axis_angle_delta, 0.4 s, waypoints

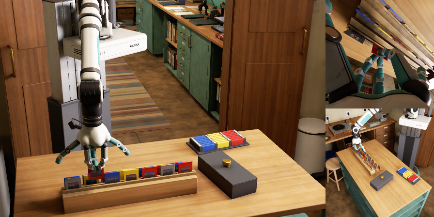R 593 -435 141, 0 0 -100, 74 67 0, 148, tips 0 -119 127, 7 -2 145, 69 95 129, -5 8 147, -9 -4 146. Base. Camera 1633 -1193 858, -65 66 -38, 72 70 0

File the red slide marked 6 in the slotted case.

position: 1.7 15.5 1.0; rotation: -0.32 -0.57 0.76 2.5; gripper: 13.3; thumb: 0.0 0.0 0.0; index: -0.6 0.2 -0.4; middle: 0.0 0.0 0.0; ring: 0.2 -0.7 -0.4; little: 0.6 0.4 -0.4
